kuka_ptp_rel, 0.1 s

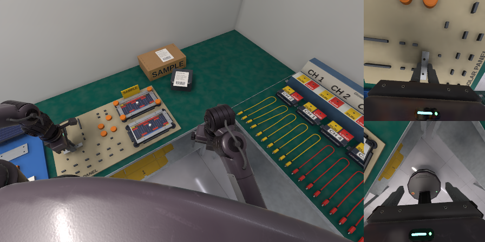R joints 0 0 -32 114 0 -114 32, 374 -33 142, 0 0 -100, 0 -100 0, 110. L joints 69 91 -113 87 -46 2 -137, 287 570 30, 0 0 -100, -70 -71 -1, 16. Torso joints 825. Camera 120 18 721, 51 11 -85, 21 -98 0

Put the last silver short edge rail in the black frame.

L: PTP_REL {A1 0.38, A2 0.72, A3 0.64, A4 0.74, A5 -1.03, A6 -0.26, A7 0.09}
L: GRIP(9.0)
